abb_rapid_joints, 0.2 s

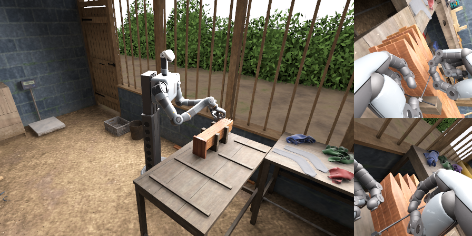R joints 31 13 -41 99 4 -78 34, 602 9 975, 12 -5 -99, 95 31 10, 0, tips 16 41 108, 24 49 109, 6 45 63, -14 43 56. L joints 3 14 -7 104 75 -60 55, 544 54 964, -10 -99 3, -85 10 51, 6, tips 17 -30 108, 25 -62 109, 6 -44 75, -13 -40 67. Torso joints 728. Base. Camera 719 -1724 1815, -27 86 -44, 95 30 0
T_ROB_R: MoveAbsJ [31.0,13.0,-41.2,99.0,4.0,-77.7,33.7], vmax, fine, tool0;
T_ROB_R: g_MoveTo 0.0;
T_ROB_R: Set_thumb [15.7,41.3,107.9];
T_ROB_R: Set_index [24.1,49.2,109.1];
T_ROB_R: Set_middle [5.6,45.1,63.3];
T_ROB_R: Set_ring [-13.6,42.8,56.2];
T_ROB_L: MoveAbsJ [2.7,14.2,-7.4,104.3,75.4,-59.5,55.3], vmax, fine, tool0;
T_ROB_L: g_MoveTo 6.2;
T_ROB_L: Set_thumb [17.5,-30.3,107.8];
T_ROB_L: Set_index [25.3,-61.8,108.6];
T_ROB_L: Set_middle [5.6,-44.2,74.7];
T_ROB_L: Set_ring [-13.1,-40.3,66.9];
Set_torso [727.9];
Set_base [0.0,0.0,0.0];

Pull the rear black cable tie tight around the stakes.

T_ROB_R: Set_thumb [18.5,49.7,103.7];
T_ROB_R: Set_index [23.2,41.0,103.4];
T_ROB_R: Set_middle [5.6,45.2,63.2];
T_ROB_R: Set_ring [-13.5,42.8,56.1];
T_ROB_L: MoveAbsJ [3.4,14.3,-6.0,104.4,78.8,-60.0,50.4], vmax, fine, tool0;
T_ROB_L: g_MoveTo 6.7;
T_ROB_L: Set_thumb [17.4,-30.1,108.2];
T_ROB_L: Set_index [25.4,-61.7,108.7];
T_ROB_L: Set_middle [5.6,-44.2,74.8];
T_ROB_L: Set_ring [-13.3,-40.3,67.0];
